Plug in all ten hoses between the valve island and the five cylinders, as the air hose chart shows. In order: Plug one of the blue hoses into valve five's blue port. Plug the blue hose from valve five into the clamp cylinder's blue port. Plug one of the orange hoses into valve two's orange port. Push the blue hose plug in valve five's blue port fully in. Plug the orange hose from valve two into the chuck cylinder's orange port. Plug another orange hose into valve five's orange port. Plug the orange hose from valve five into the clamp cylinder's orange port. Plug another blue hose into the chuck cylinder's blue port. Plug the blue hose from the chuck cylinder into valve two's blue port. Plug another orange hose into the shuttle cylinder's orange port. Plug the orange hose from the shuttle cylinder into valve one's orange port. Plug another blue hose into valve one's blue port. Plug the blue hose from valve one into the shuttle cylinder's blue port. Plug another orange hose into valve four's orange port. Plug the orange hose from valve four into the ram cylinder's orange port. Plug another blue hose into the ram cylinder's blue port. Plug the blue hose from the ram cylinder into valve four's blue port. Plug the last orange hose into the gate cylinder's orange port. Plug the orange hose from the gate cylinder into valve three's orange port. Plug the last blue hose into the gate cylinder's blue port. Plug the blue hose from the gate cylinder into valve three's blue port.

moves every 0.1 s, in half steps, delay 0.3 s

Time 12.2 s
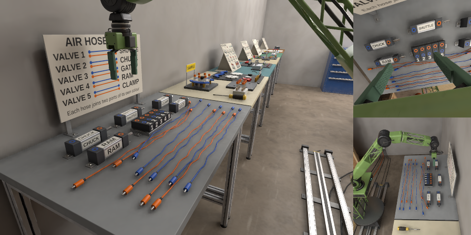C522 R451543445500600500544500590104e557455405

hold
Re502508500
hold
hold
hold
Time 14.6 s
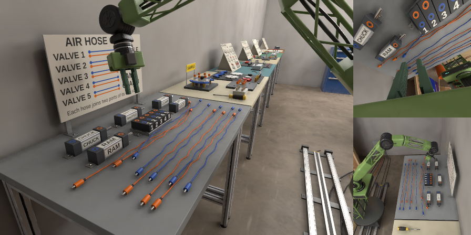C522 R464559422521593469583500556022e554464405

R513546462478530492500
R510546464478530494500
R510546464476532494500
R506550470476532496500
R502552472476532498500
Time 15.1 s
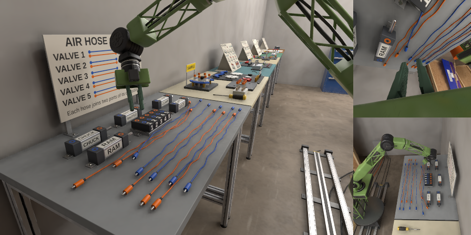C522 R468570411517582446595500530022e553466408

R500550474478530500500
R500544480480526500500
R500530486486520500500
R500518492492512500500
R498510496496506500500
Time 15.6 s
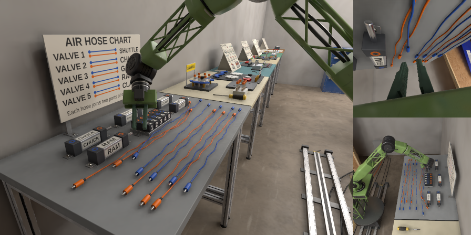C522 R469582404503570429600500504022e552469412

hold
hold
hold
hold
R496504482492506502495
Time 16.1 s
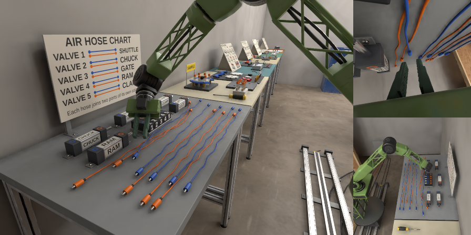C522 R469587401495564424600500494022e552470415

R493510464482512504500
R491518456478516504500
R491524458478516504500
R492524468484512502500
R494524480492506502500
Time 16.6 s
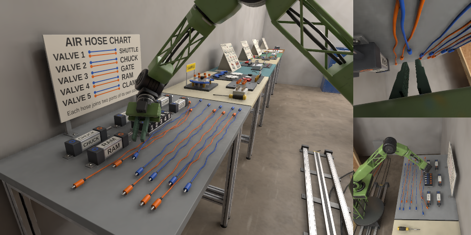C522 R468588396490558419599500488017e551471414

R498520490
R500518498
R506512500
R512504498
R510502498
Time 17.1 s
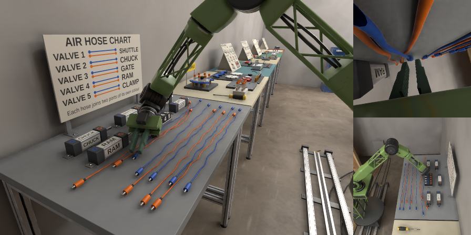C522 R466595390483550415598501481017e547476415

R504506498
R500506500
R500504500
R500502500500500500483
hold
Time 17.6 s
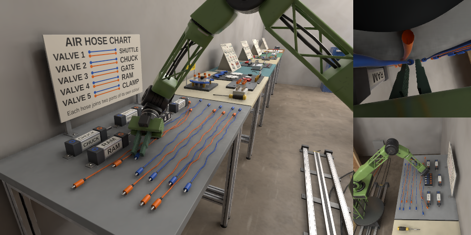C522 R468596390483550415598501481017e547476415

hold
hold
hold
hold
hold
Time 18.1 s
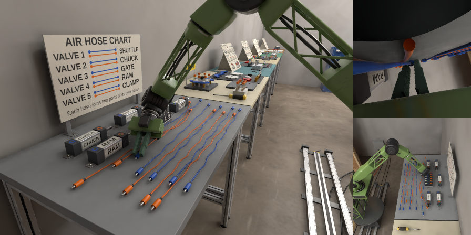C522 R468596390483550415598501481011e547476415

hold
R500480502504500498500
R502456504510500498500
R506434512522498496500
R506424520532494494500
R510420530536494492500
R511424542538494495500
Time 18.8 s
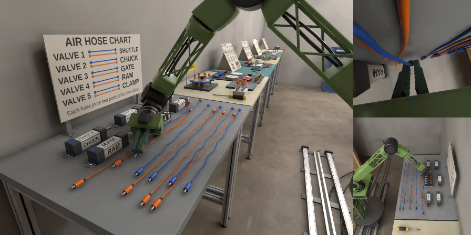C522 R468590391484554418598501481011e552469412

R513430554538494495500
R515434560538494495500
R517442568538494495500
R519448574538494495500
R519456580538494495500
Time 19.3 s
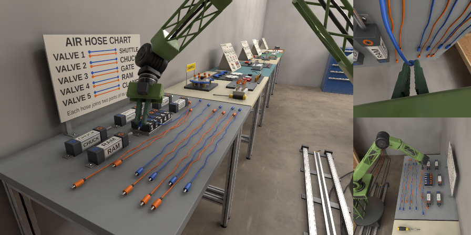C522 R471572400491577436599501486011e564456405

R519462584538494497500
R519470588538494497500
R519476590538494497500
R519484592538494497500
R521492592538494499500
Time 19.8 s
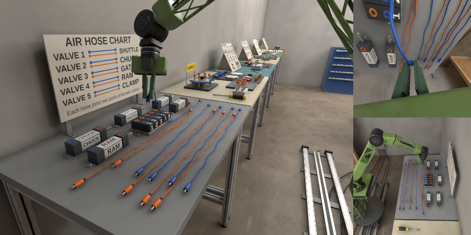C522 R476558422497595469600501492011e575447402

R519504594540494499500
R519512594540494499500
R515526592540494499500
R513538588538494499500
R507554578538496499500
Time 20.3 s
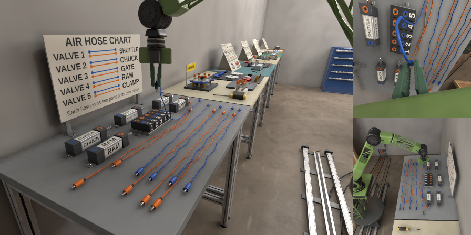C522 R481555446499600502600501498011e578445403

R505566566540496501500
R501576548540494501500
R500578534536494500500
R498574522524496500500
R498564512512498500500
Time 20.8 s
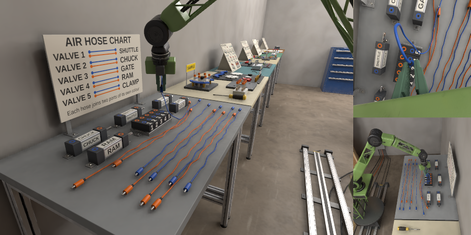C522 R483565466499595533600501501011e575447405

R500542506
R500522502
R502506500
R502502500
hold
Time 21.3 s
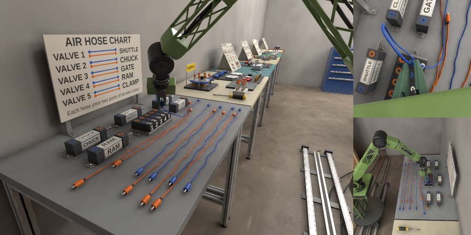C522 R483582472497587550600500505011e567454406

hold
hold
hold
hold
hold
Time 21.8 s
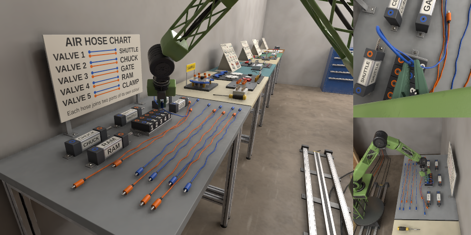C522 R483583472497587549600500505011e567454406

hold
hold
hold
R500504500
R498508500
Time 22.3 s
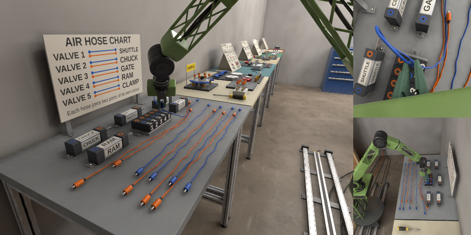C522 R483583472497587549600500505011e567454406

R498510500
R500512498
R500518500
R500522500
R500524502
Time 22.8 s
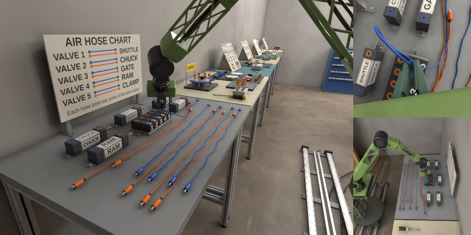C522 R483584472497587549600500505011e566455406

R500524502
R500524502
R500518502
R500510500
R500504500
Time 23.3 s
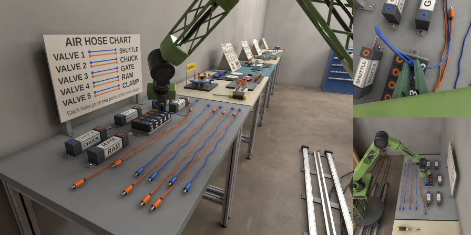C522 R483587471497586551600501505011e565456406

R500502500
hold
hold
hold
R500500500500500500510
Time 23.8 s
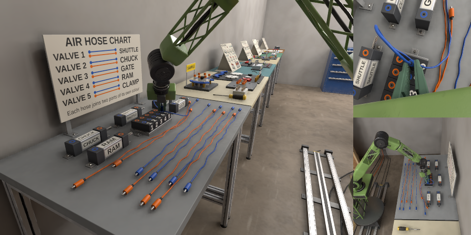C522 R483586471497587550600500505011e565455406

R500500500500500500503
hold
R500496502
R500492500
R500494500
hold
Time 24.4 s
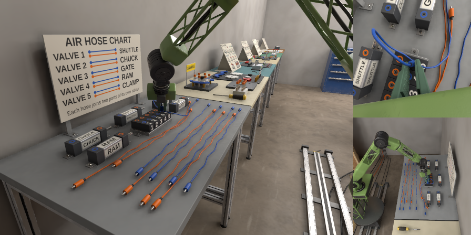C522 R483586471497587550600500505014e565455406

R500500500500500500486
R500500500
hold
hold
hold
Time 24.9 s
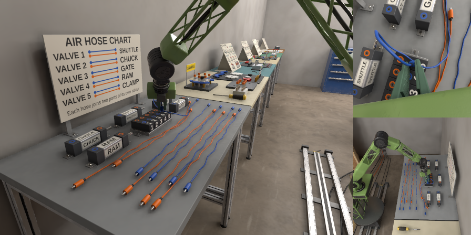C522 R483585471497587550600500505012e565455406

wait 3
R500504500
R500506500
R500510500
R500516500
R500520502
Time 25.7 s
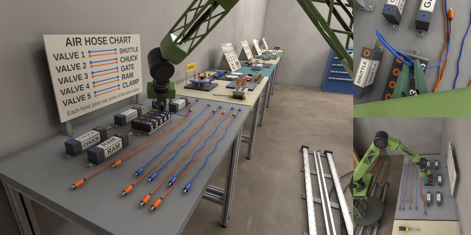C522 R483585471497587550600500505011e565455406

R500522502
hold
hold
R500512500
R500506500
R500504500
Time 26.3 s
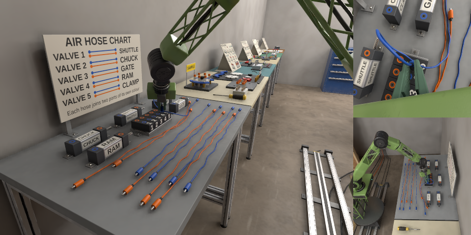C522 R483586471497586551600501505011e565455406

hold
hold
R500500500498500500510
R500498500498500500508
R500488494
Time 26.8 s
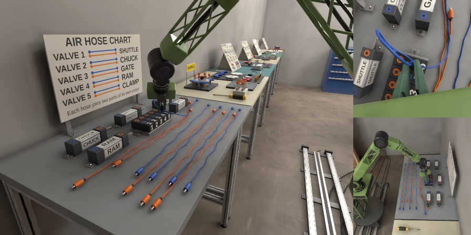C522 R483586471497586550600500505011e565455406

R500476488
R502450480
R504430476500496500500
R506428478494484500500
R506440486488472498503
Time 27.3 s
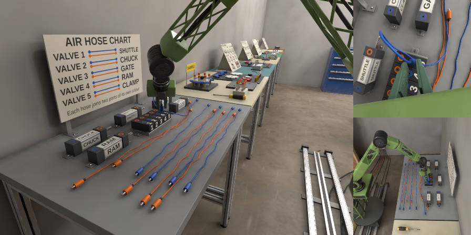C522 R483580469497587549600500505019e568452404

R508448494486466498500
R510448496486466498500
R514450502486466496500
R516454510486464494500
R520458518486464494500
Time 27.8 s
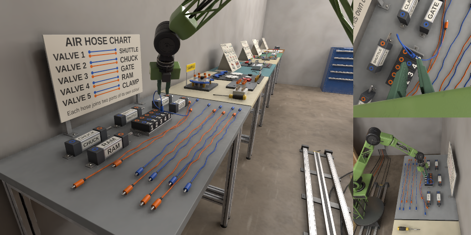C522 R485563465488591540596500528022e581443401

R524462526486464494500
R526470532488464492500
R525478538488464492500
R525482540488464492500
R527488542488464490500
